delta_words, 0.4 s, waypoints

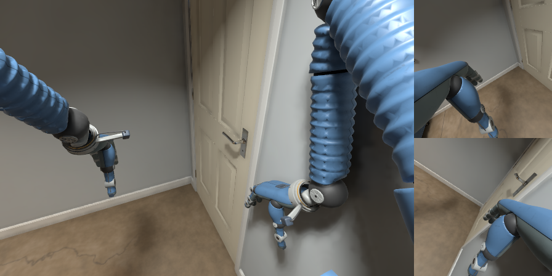R 217 617 451, 0 100 0, -40 0 92, 154, tips 26 -17 196, 37 167 199, 7 168 200, -22 168 194. L -366 472 546, 0 100 0, 40 0 -92, 154, tips 26 17 196, 37 -167 198, 7 -168 200, -22 -169 194. Head -23 29. Camera 1465, 0 50 87, 100 0 0

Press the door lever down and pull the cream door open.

R left 1 down 106 tipaway 0 L down 1 tipaway 0
